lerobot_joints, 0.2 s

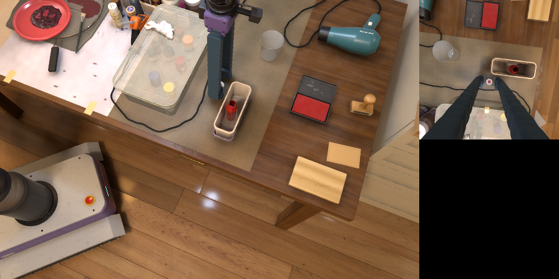R joints 5 61 83 0 37 -140, 843 -63 37, 0 0 -100, -70 -71 0, 48. Torso joints 272. Camera 629 -540 875, 12 35 -93, 93 -38 -2
{"j1.pos": 4.6, "j2.pos": 60.8, "j3.pos": 82.5, "j4.pos": 0.4, "j5.pos": 36.5, "j6.pos": -140.5, "grip.pos": 25, "t1.pos": 271.7}

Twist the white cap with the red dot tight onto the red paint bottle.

{"j1.pos": 4.6, "j2.pos": 61.5, "j3.pos": 82.7, "j4.pos": 0.4, "j5.pos": 35.4, "j6.pos": -140.5, "grip.pos": 25, "t1.pos": 271.8}
